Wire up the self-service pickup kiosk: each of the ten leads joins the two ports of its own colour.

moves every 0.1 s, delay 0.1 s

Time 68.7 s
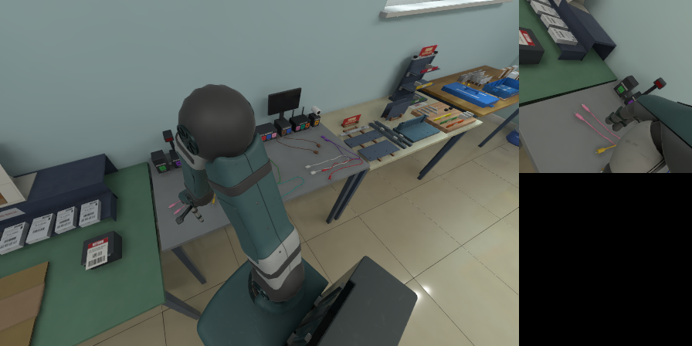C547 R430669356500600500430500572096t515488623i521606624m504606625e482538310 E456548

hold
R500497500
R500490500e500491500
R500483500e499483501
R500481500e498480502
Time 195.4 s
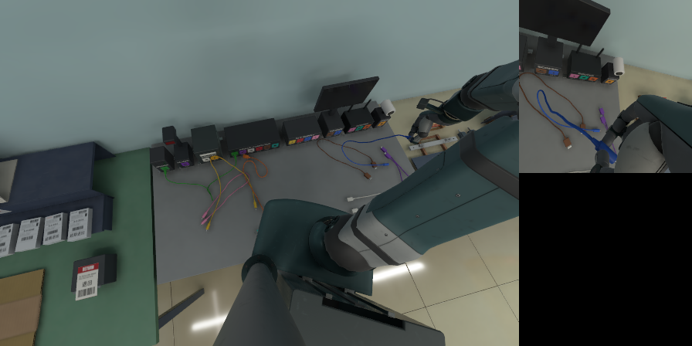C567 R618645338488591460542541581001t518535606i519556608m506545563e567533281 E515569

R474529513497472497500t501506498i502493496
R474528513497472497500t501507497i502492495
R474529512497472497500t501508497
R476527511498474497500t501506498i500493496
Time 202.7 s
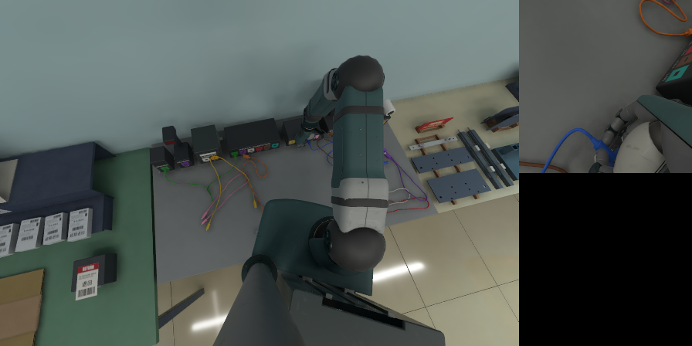C567 R558719380558579517423561482000t519535607i519556608m506545563e547582338 E515569

R500500504
R500500505
R500500506
R499500508
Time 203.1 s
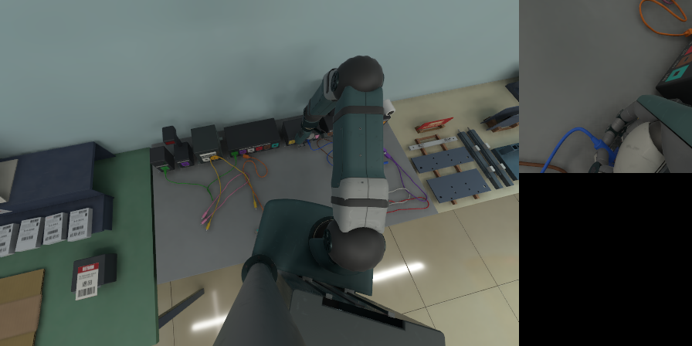C567 R558719380558579517423561482000t519536606i519556608m506545563e547583338 E515569

R499500510500501500500
R499500512500501500500t501518489i503483488
R498500513
R498500513500502500500
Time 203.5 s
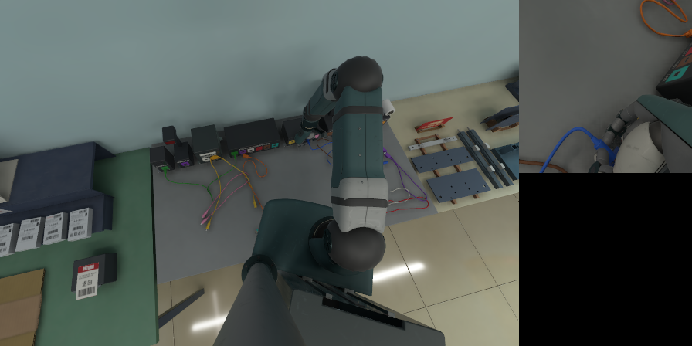C567 R558719381558579518423561481000t519536606i519556608m506545562e547583339 E515569

R498500513
hold
hold
hold
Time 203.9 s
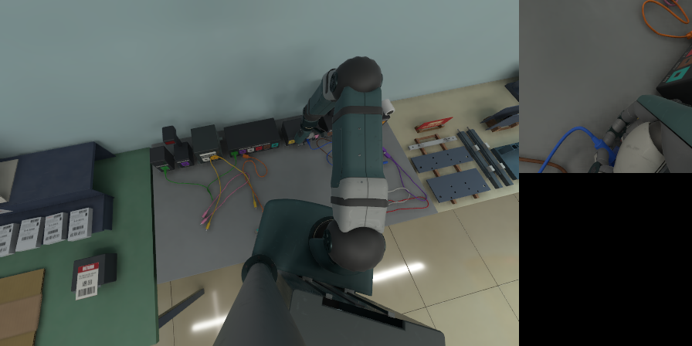C567 R558719382558579519423561480000t519536606i519556608m506544562e547583339 E515569

R500502513
R501503513
R501504513
R501504514
R499502515
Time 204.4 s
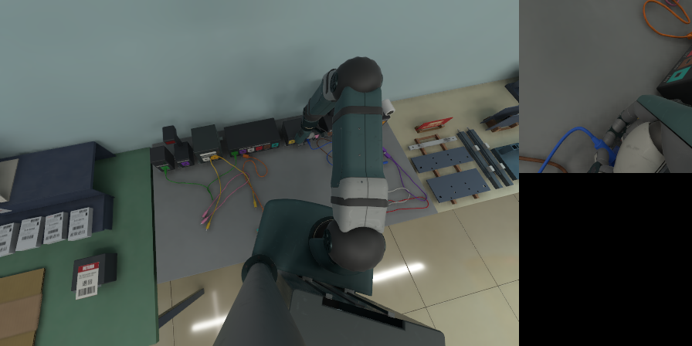C567 R558719382558579520423561479000t519536606i519556608m506544562e547583340 E515569

R498500516
R497500517
hold
hold
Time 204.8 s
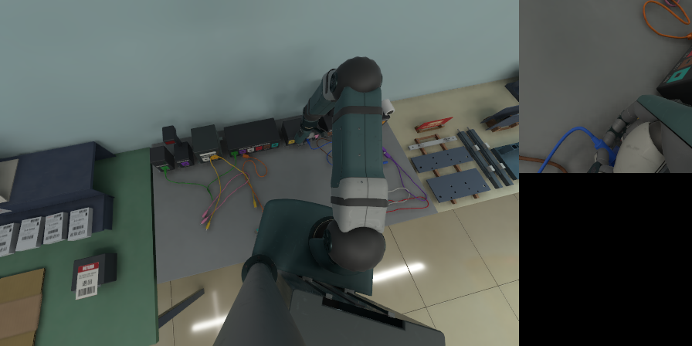C567 R557719382558579520423561479000t519536606i519556608m505544561e547583340 E515569

R500500506t501516490i504484489
R502500498500506500500t500512494i502488493m501501501
R502501496t500504498i501496498
Rt501499500i499501500m500500499
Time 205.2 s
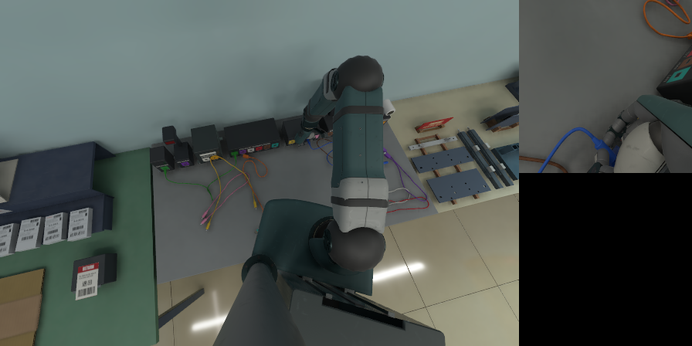C567 R558719380558579520423561481000t518535606i520556609m506544562e547582338 E515569

Rt501497501i496504500m499499499
R502501500t501495501i498505500
Rt500494499i498507499m500499506
Rt500497499i499505499m501498507
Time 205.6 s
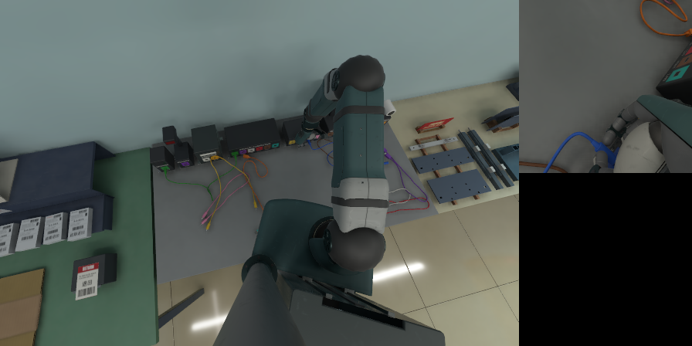C567 R559719380558579517423561482003t518533607i519558609m506544561e548582338 E515569

Rt500501499i500502499m501500509
R501500499t499502500m500500506
R502501494499501500500m500501505
R504501489499502500500m500501503
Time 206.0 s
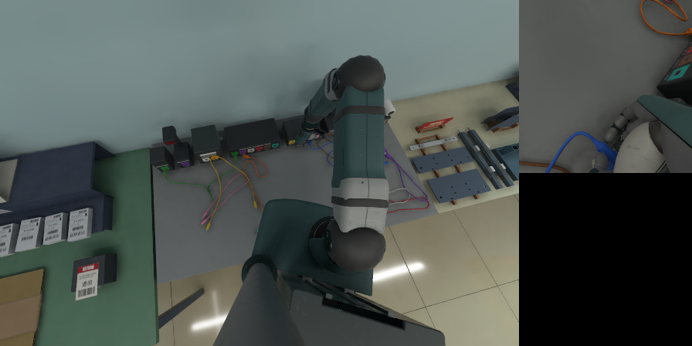C567 R559719379559579517423561483008t518530606i518564608m506543570e548582338 E515569

R503501491
Rm500500501
Rm500500501
Rt500504500i500495500
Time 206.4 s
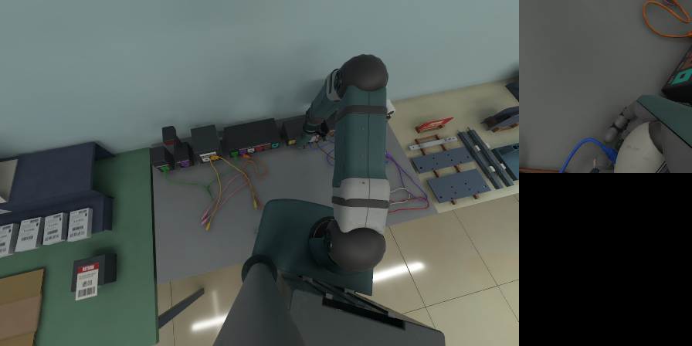C567 R560720376559579515422561484008t517531606i518564608m506544573e549581337 E515569

Rt500505500
Ri500495500
Ri500495500
Ri500495500
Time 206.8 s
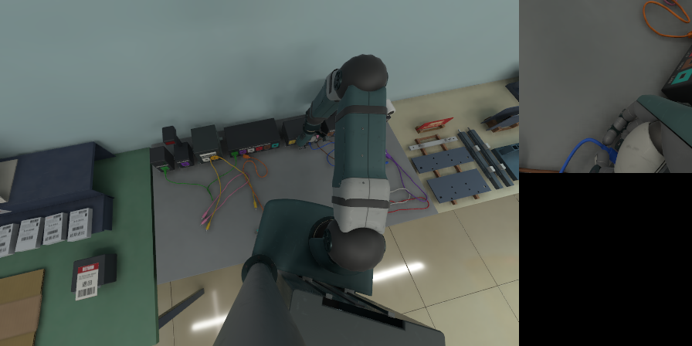C567 R560720376559579515422561484002t517534607i518560608m506543574e549581337 E515569

Rt500501500i501495500
Rt500497500i501495500
Rt500501499i500497499
Rt501506497i501494496m500500498
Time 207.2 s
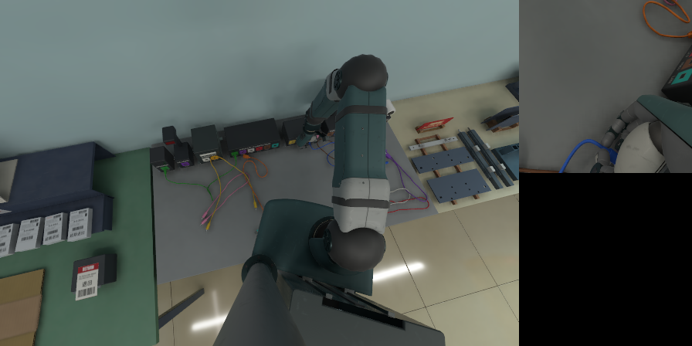C567 R560720376559579515422561484000t517535607i519554608m506543574e549581337 E515569

Rt501507497m500500497
Rt501506497i501494497m500500497
Rt501506497m500500497
Ri501494497m500500497
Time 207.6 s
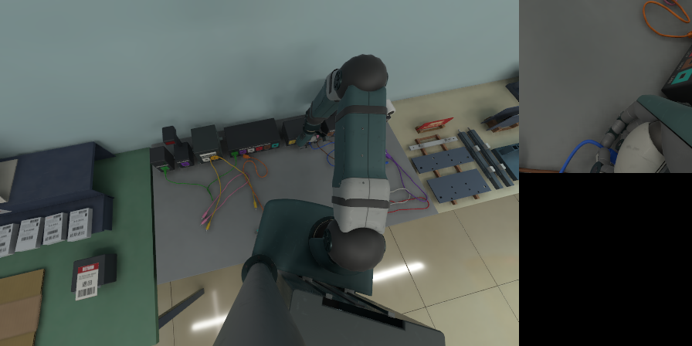C567 R560720376559579515422561484000t518537606i519553607m506543571e549581337 E515569

Rt500507497m500500497
Rt501507497m500500497
Ri502493496m500500497
Rt501508496m500500497
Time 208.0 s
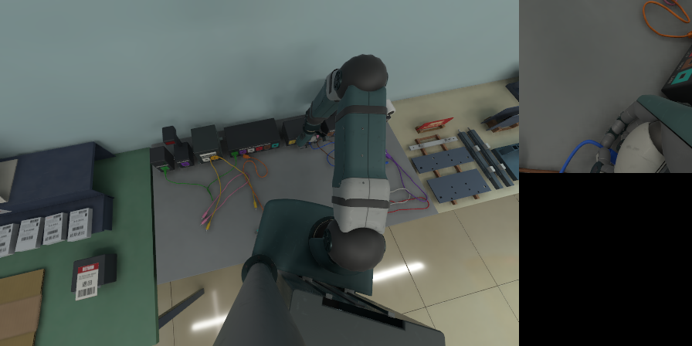C567 R560720376559579515422561484000t518537606i519553608m506544568e549581337 E515569

R500500501m500500497
R500500502i499492495m500501498
R500500503m500501498
R499500505t500509496
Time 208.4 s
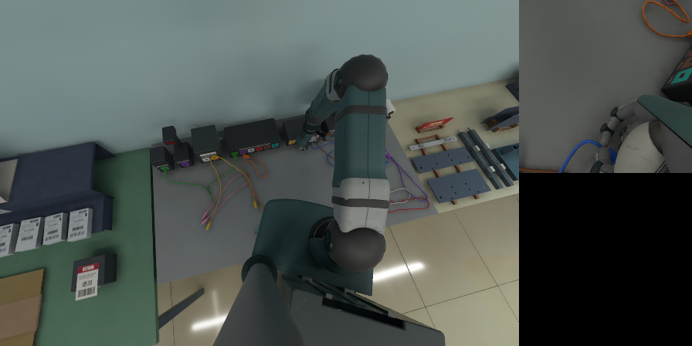C567 R560720377559579515422561484000t518537606i523552608m506544564e549582337 E515569

R499500507501499500500t500510495i498491495
R498500508t501511494i499490494
R498500509
R498500510i500489493
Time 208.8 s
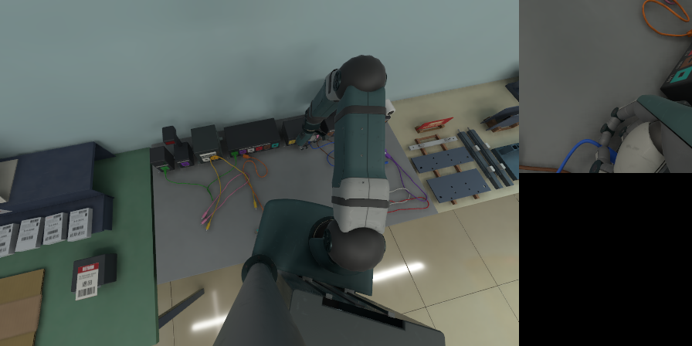C567 R560720378559579516422561483000t519538606i521552608m506545563e548582338 E515569

R498499511t500510495i502490494
R497499511501499500500t499507497i501493496m500500501
hold
R500499511501500500500m500500503
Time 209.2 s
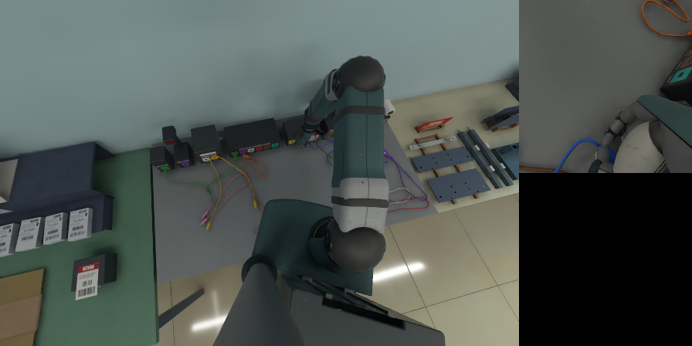C567 R559720378559580516422561483000t520538606i520552608m506545563e548583339 E515569

R502499512501501500500
hold
R500499511501500500500t500508496i502491495
R499499511
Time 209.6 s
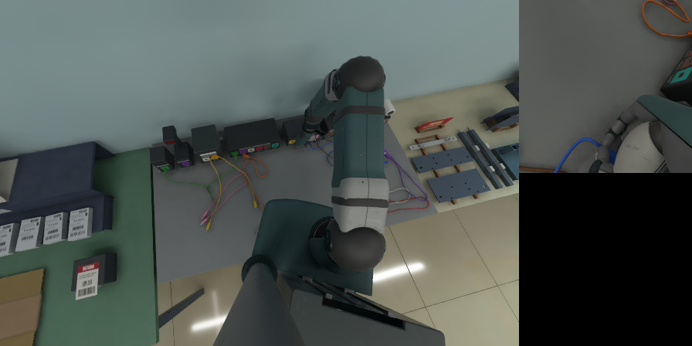C567 R559720378559580515422561483000t519538606i519553608m507544566e548583339 E515569

Rt500509495i502490494m500500499
hold
Rt499511495m500500498
Ri501489493
R499499511
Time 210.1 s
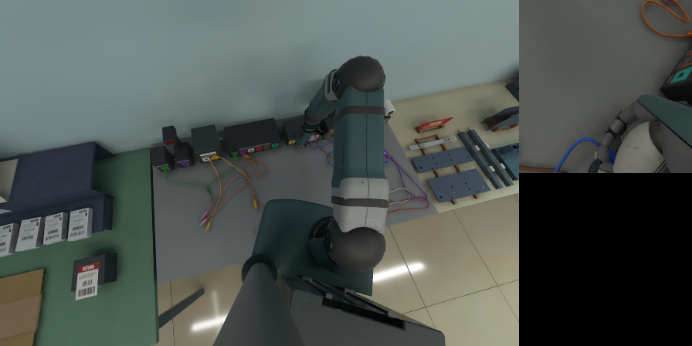C567 R559720378559580516422561482000t520538606i520552608m507545564e548583338 E515569

hold
R499499511
R499500512t498509495i500490494
R499500513t498506497i500493496
R499499515t497503499i499496498m500500502
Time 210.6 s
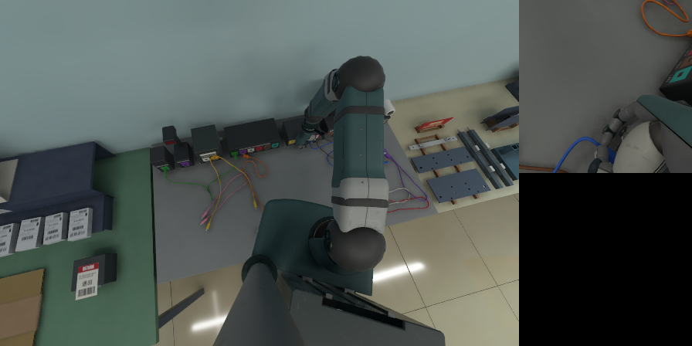C567 R559720379559580516422561482000t521538606i521552608m507545564e548583339 E515569

R498499516
R498500517t497504498i499495497m500499503
R498499518
R498499519t498506498i500494497
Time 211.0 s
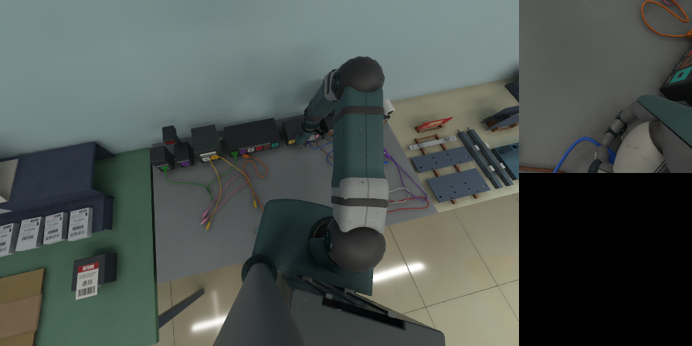C567 R559720379558580515422560482000t520538606i520553608m507544565e548583339 E515569

R497498519502499500500
R496498520t499507497i502493496
R499498520
R501498520501501500500t499508496i501492495m500501499
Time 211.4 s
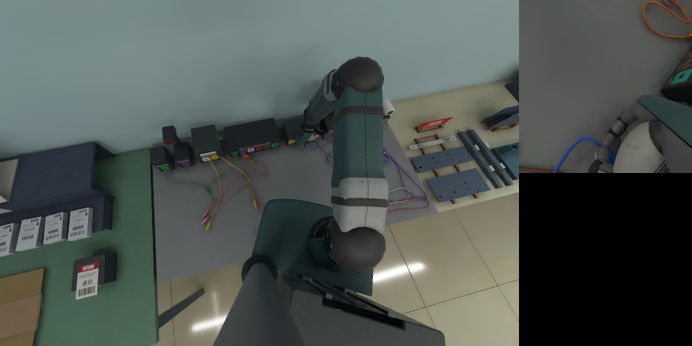C567 R558720379558580516423560481000t520537606i519552608m507543567e547583340 E515569

R500499518
R498500517t497509496m500501498
hold
Rt497510495i498489494
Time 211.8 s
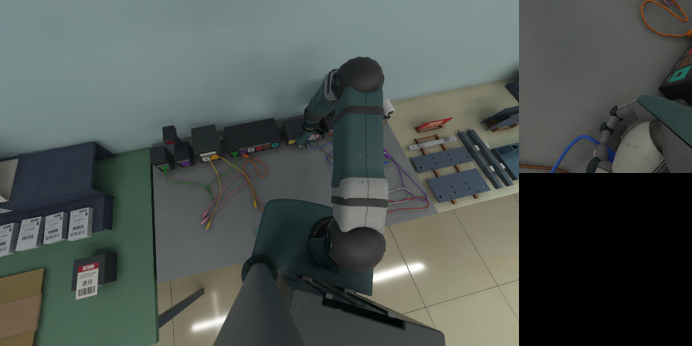C567 R559720380558580515422560482000t522538606i523553608m507545566e548583339 E515569

hold
Rt497510494i499488493m500500499
R499499517t498507496i501490495
R501499508502501500500
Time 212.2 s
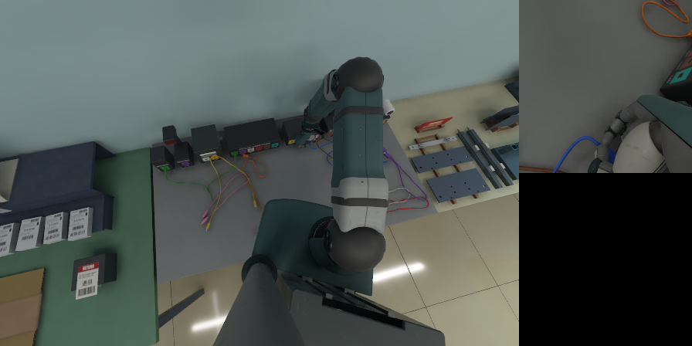C567 R559720379558580515422560481000t521538606i520553608m507545565e548584340 E515569

R503498500t499509496
R503499498t499505497i501495496m500500502
R502499499500501500500t499498500i500504499m500498504
R502500499t499492502i499510499m500500506
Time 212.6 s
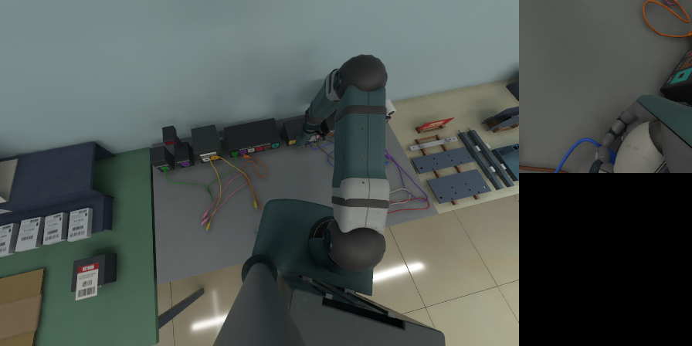C567 R560720377559579516422561483000t519538606i519553608m507545564e549581337 E515569

Rt499491501i499511500m500500504
Rm500500503
Ri499503500m500500505
Rt499500500
